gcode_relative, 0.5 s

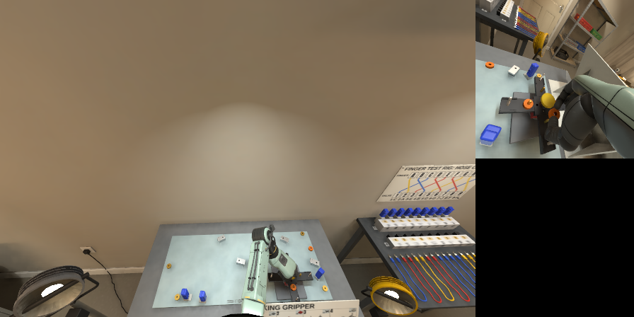R 471 -188 136, 0 0 -100, -49 -87 0, 9, tips 22 36 129, 24 74 131, 8 54 76, -14 52 67. Base. Camera 117 6 1070, 80 5 -60, 7 -100 0

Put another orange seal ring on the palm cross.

G91 G1 X-7.7 Y1.8 Z-23.0 A-0.3 B0.0 C-9.9 S0.0
